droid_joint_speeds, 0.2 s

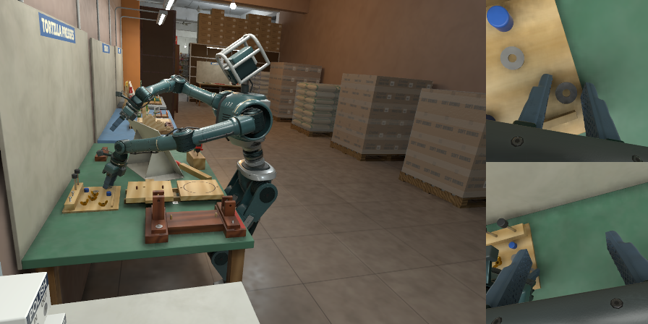R joints 111 22 -111 83 -107 62 71, 642 -94 1068, 65 -2 -76, -4 -100 0, 82. L joints 74 8 -91 44 -104 53 11, 664 48 823, 35 -19 -92, -48 -88 0, 33. Torso joints 396. Base. Camera 505 1506 1387, -30 -91 -29, -95 29 8

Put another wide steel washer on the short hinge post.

[0.00, 0.00, 0.00, 0.00, 0.00, 0.00, 0.00, 0.26, -0.01, -0.02, 0.00, -0.02, 0.00, -0.01, 0.00, 0.83, 0.000, 0.000, 0.000, 0.00]
